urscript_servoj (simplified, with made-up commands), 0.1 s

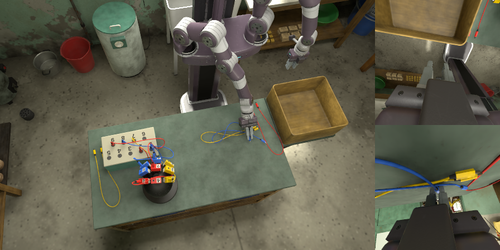R joints -46 65 69 18 77 -30 139, 493 102 20, 70 3 -71, -3 100 1, 11. L joints 52 -10 54 114 2 22 -53, 210 374 250, 0 -2 -100, -1 -100 2, 26. Torso joints 844. Base. Camera 974 -369 1446, -40 9 -91, 20 98 1
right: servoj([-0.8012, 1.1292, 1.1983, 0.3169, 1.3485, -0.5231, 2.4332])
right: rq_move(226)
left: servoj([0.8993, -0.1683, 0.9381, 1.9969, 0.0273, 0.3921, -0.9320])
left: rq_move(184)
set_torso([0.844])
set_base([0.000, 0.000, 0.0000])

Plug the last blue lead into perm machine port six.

right: servoj([-0.8094, 0.9404, 1.3062, 0.3999, 1.3542, -0.5308, 2.4195])
right: rq_move(255)
set_base([0.000, 0.000, 0.0004])
